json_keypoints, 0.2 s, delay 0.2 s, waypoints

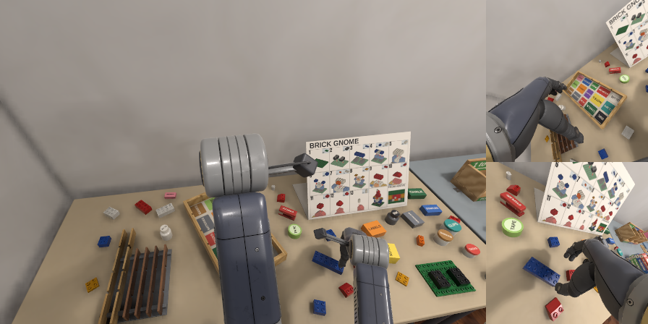R 432 -375 77, 0 -1 -100, 82 -58 0, 58, tips 15 10 125, 23 84 125, 7 84 125, -10 40 66, -21 39 60. L 425 -48 381, 0 0 -100, -100 0 0, 96, tips 15 12 123, 21 -106 124, 4 -106 125, -13 -107 122, -28 -104 102. Base. Camera 116 -15 761, 75 -12 -65, -15 -99 0
{"right": {"points": [432.1, -374.0, 197.2, 399.8, -351.9, 77.2, 463.7, -397.3, 77.3], "thumb": [14.7, 10.4, 124.7], "index": [23.4, 83.7, 125.1], "middle": [6.9, 83.8, 124.7], "ring": [-9.9, 40.1, 66.2], "little": [-21.0, 39.3, 59.7]}, "left": {"points": [425.6, -48.7, 501.5, 367.4, -48.5, 381.6, 483.4, -48.4, 381.4], "thumb": [15.1, 12.0, 123.1], "index": [21.1, -105.7, 124.2], "middle": [4.0, -106.2, 125.3], "ring": [-12.5, -106.9, 121.5], "little": [-28.1, -104.4, 102.2]}, "base": [0.0, 0.0, 0.000]}

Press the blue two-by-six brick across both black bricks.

{"right": {"points": [440.4, -349.5, 184.9, 408.8, -325.0, 65.1, 471.3, -373.6, 64.8], "thumb": [14.8, 9.1, 123.7], "index": [23.4, 83.5, 125.1], "middle": [6.9, 83.7, 124.7], "ring": [-9.9, 39.8, 65.4], "little": [-20.7, 39.3, 59.8]}, "left": {"points": [426.1, -49.9, 501.1, 368.0, -49.7, 381.1, 484.0, -49.7, 381.0]}, "base": [-0.1, -0.5, 0.000]}
